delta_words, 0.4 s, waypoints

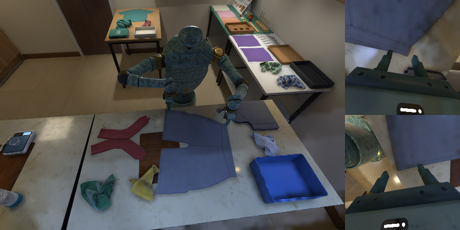R -30 889 784, -1 100 0, -5 0 -100, 79. L 375 898 642, 0 100 0, 5 0 100, 53. Base. Camera 981, 0 79 61, 100 1 0

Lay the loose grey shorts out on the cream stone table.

R left 5 down 50 away 7 tipaway 0 close 27 L right 2 down 36 away 6 tipaway 0 B500500500
